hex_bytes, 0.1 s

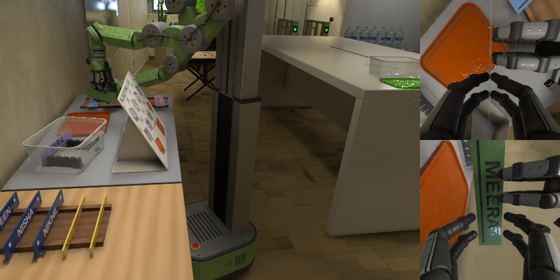R -538 436 1496, -54 0 -84, 0 -100 0, 49, tips 18 -33 146, 18 32 147, -18 32 147, -18 -33 147. L -489 406 1445, 0 100 0, 53 0 85, 0, tips 19 8 146, 18 -8 147, -18 -8 146, -18 8 146. Base. Camera 1410, 1 41 91, 100 -3 0

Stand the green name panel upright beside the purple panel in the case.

8008008008008008008FB800800800800800800800800800800800800800800800800800800FFD800800800800800800800800800800800800800800800
